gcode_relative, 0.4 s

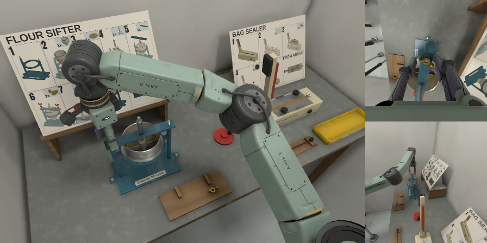R 766 195 217, -1 -1 -100, 100 -3 -1, 44. Base. Camera 343 288 756, 50 -42 -76, -60 -80 4

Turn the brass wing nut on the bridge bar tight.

G91 G1 X0.3 Y-0.5 Z0.0 A0.8 B0.2 C41.2 S4.4
